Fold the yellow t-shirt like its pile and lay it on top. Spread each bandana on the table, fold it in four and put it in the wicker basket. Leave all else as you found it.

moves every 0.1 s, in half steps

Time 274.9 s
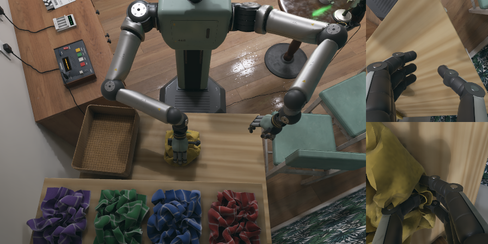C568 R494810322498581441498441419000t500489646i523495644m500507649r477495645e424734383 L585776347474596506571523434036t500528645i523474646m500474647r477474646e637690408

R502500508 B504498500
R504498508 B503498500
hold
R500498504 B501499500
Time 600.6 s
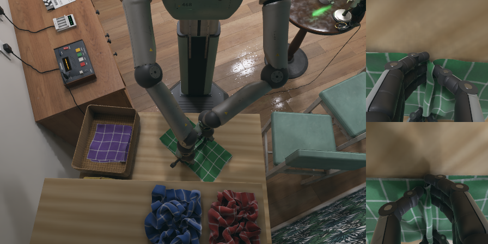C568 R501814328499600501424498565010t500485646i523505647m500513647r477512647e470690372 L524812355499600501577502436006t500518645i523495647m500494647r477494647e585705378

Rt500507499m500495500r500494499 Lt500494499m500506499r500506499
Rt500507500m500495500r500494500 Lt500499499i500502499m500502499r500502499
Rt500507499m500494500r500495500 Lt500494498i500504498m500505498r500503499
Rt500501499i500499500m500494499r500495500 Lt500490496i500506497m500507497r500504498
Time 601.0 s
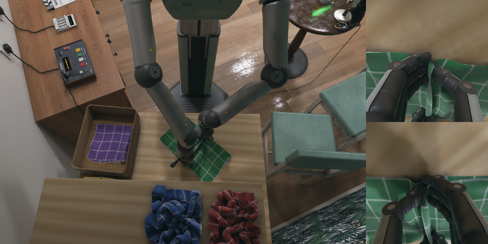C568 R501814328499600501424498565002t500490646i523501646m500509647r477506647e470690372 L524812355498600501577502436003t500517645i523498647m500496647r477498647e585705378

Rm500496499r500494499 Lt500487495i500507496m500508496r500506497
Rt500507497r500497498 Li500507497m500508497
Rt500512496i500497499m500495498r500497498
Rt500515494i500495498m500493497r500496497 Li500505498
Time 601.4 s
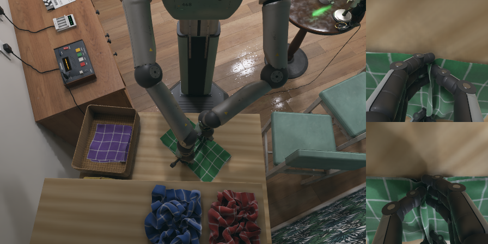C568 R501814328498600501424498565001t500490646i523500646m500508647r477503646e470690372 L524812355498600501577502436000t500514645i523504644m500496647r477501645e585705378

Rt500514494r500496498
hold
hold
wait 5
R496498504 L502498502
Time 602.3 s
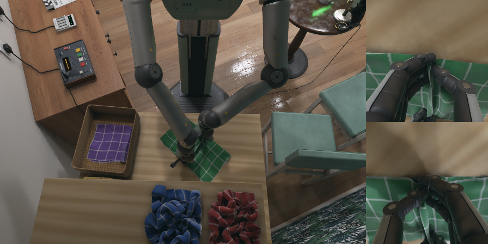C568 R501814328498600501424498565000t500491645i523496645m500509647r477503645e470690372 L524812355498600502577502436000t500514645i523505644m500496647r477501645e585705378

R496494504 L502494502
R498488504 L500488502
R500480504 L500482502
R498476502 L500476502
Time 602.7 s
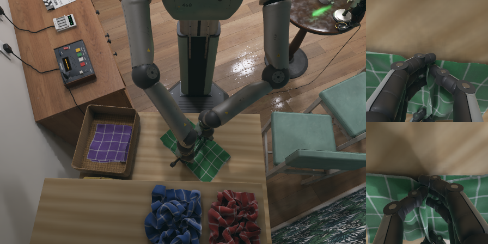C568 R501812328498600501424498565000t500492645i523496645m500510647r477502645e467688371 L524810355498600502577502436000t500513644i523505644m500495648r477502645e586704378

R498474504500498498500 L500474504498500498500
R500470504 L500472502
R498470504 L500470502
R500466502498500500500 L500466502
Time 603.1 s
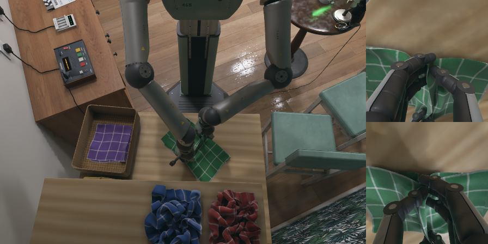C568 R501806328499600501423499564000t500493645i523496645m500510647r477502645e463683369 L524804355499600501577501436000t500513644i523505644m500495648r477502645e588702377

R498462502 L500462502
R498456504 L500458502500500498500
R498456504500502498500 L500456502
R500454502 L498454502498500498500e502468480
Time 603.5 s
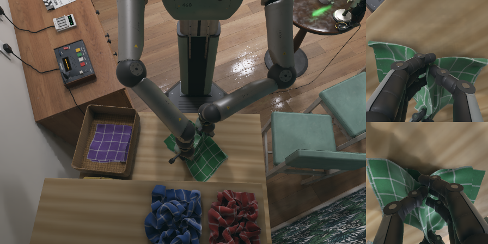C568 R501798328499600500423500564000t500493645i523496645m500510647r477502645e457676367 L524796355500600500577501436000t500513644i523505644m500495648r477502645e590698375

R498454504500502498500 L500454502e500456474
R500452504498502498500 L500454500500502498500e498452474
R498452504498502498500 L500454502500504498500e496452476
R498454504500504498500 L500452502498504498500e496452478
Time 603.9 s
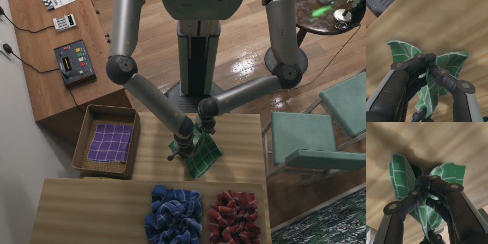C568 R501787328501600499424502565000t500493645i523496645m500510647r477501645e451669365 L524785355501600499576499434000t500513644i523505644m500495648r477502645e590688369

R498454504498504498500 L500452500498504498500e494448478
R496452504498504498500 L502454500498504498500e492448480
R496454504 L500454498e492448482
R496454502498502498500 L500454498500502498500e490446482
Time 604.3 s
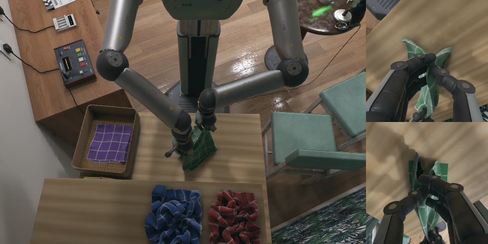C568 R500776328503600497426504567000t500493645i523496645m500510647r477501645e446663365 L524775355502600497574497433000t500512644i523505644m500495648r477502645e589677365

R496456504498504498500 L502454500500504496500e488446484
R494454504498506498500 L502456500498506496500e490448488
R494456504498508498500 L500456498498508498500e490446490
R494458504498510498500 L500458496496510498500e486440490
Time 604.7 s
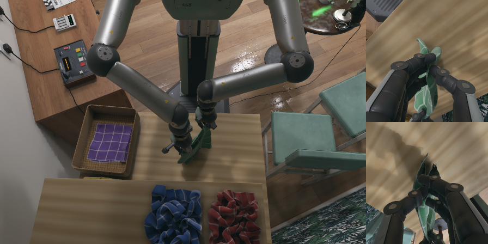C568 R499767328504600495429506571000t500493645i523496645m500510647r477501645e440657366 L524765354504600496571495429000t500512644i523505644m500495648r477502645e587664362

R494458504496514496500 L500458496496514496500e484440492
R492458502494516496500 L498458494496514496500e480440494
R490458502496514498500 L496458492496514496500e482438496
R488460504496514498500 L496460490496516496500e484454500
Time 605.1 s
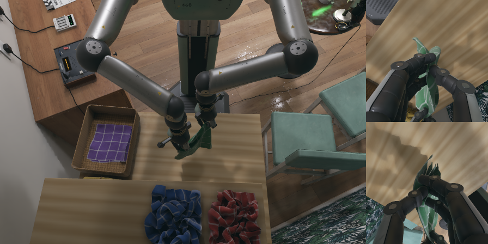C568 R497758328505599492438510577000t500493645i523496645m500510647r477501645e434653367 L523756352506600492563490423000t500512644i523505644m500495648r477502645e583651361

R488460502496516496500 L498458488496516496500e496466500
R486462504496516496500 L498460488496514498500e494470502
R488456500494514496500 L496460484494514498500e494468502
R484464504496514498500 L496464486494516496500e494476502
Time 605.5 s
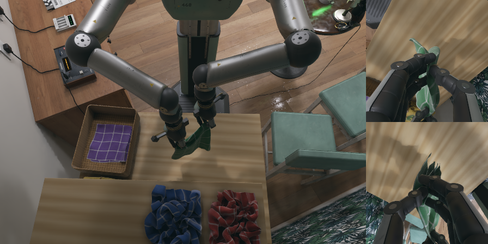C568 R494749328507599487447515584000t500493645i523496645m500510647r477501645e428649369 L522748349507599488553486416000t500512644i523505644m500495648r477502645e582643361

R484460500496516498500 L494460484494516496500e490462504
R486466504496514498500 L496466484496514496500e484454506
R486468502496512498500 L496468484496512498500e486458508
R486470502496512498500 L496470484496510498500e492472506
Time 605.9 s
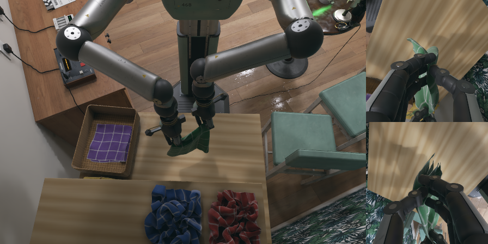C568 R490741328507598483457518588000t500493645i523496645m500510647r477501645e423645372 L521740344507598483543482412000t500512644i523505644m500495648r477502645e579634362

R486474502498510498500 L498474488496510498500
R490478502498508498500 L498476488496510498500
R492480502498508498500 L498480490498508498500
R492482502498508498500 L498482492498506498500
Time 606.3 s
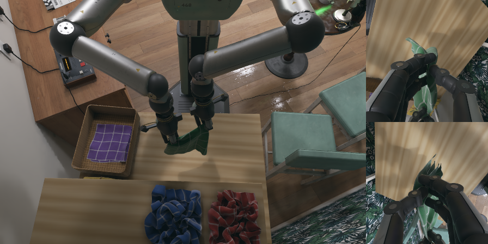C568 R487737328507598481464521591000t500493645i523496645m500510647r477501645e419643374 L520735341508598480536479409000t500512644i523505644m500495648r477502645e579630363

R492484502498506498500 L498484492498506500500
R494488502498504500500 L498488494498504500500
R496490502498504500500 L500490496498504500500
hold
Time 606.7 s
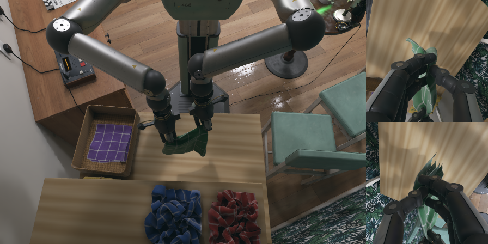C568 R486734328507597479468522592000t500493645i523496645m500510647r477501645e417642375 L519732340507597479532478408000t500512644i523505644m500495648r477502645e578629364

hold
hold
hold
hold
R504498504
